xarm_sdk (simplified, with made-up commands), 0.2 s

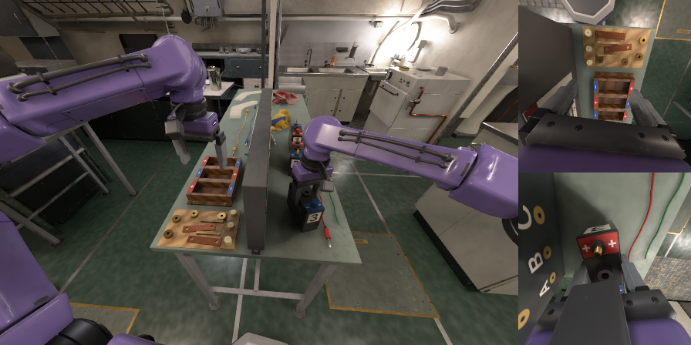R 506 -47 108, -1 0 -100, 45 -89 -1, 56. L 458 233 238, 0 0 -100, 0 100 0, 94. Base. Head 12 41. Camera 137 17 508, 74 16 -66, 21 -98 0
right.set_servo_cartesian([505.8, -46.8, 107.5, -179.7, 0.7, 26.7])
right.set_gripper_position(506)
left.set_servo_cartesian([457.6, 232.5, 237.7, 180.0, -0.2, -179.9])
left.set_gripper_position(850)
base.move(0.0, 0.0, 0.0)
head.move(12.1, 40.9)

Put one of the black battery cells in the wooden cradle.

right.set_servo_cartesian([471.7, -45.3, 164.1, -179.7, 0.1, 40.3])
right.set_gripper_position(366)
left.set_servo_cartesian([454.3, 232.8, 239.3, 180.0, 0.0, -179.9])
